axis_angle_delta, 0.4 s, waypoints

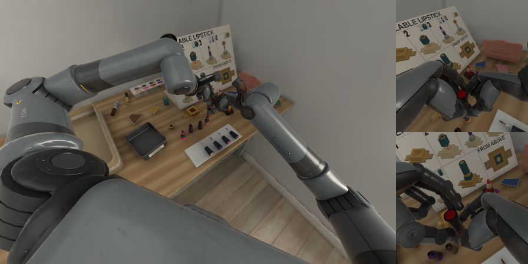R 518 127 90, -37 67 -64, 93 27 -26, 5, tips 17 31 123, 25 60 124, 6 45 63, -14 43 57. L 515 131 141, 17 -40 -90, -93 -38 -1, 29, tips 16 -24 124, 26 -69 125, 6 -69 125, -13 -40 66. Base. Head 22 54. Camera 118 27 492, 55 22 -81, 37 -93 0

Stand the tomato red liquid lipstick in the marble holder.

right position: -0.1 0.0 0.3; rotation: 0.04 -0.01 -1.00 19.5; gripper: 0.0; thumb: 0.3 1.4 -0.4; index: -0.1 -1.3 -0.5; middle: 0.0 0.0 0.0; ring: 0.0 -0.1 0.0
left position: 0.1 0.0 0.3; rotation: 0.01 -0.04 1.00 19.9; gripper: 1.5; thumb: 0.1 -0.8 0.0; index: 0.0 0.8 0.0; middle: 0.0 0.8 0.0; ring: 0.0 0.0 0.0
base: 0.0 0.0 0.0
head: 0.1 0.0
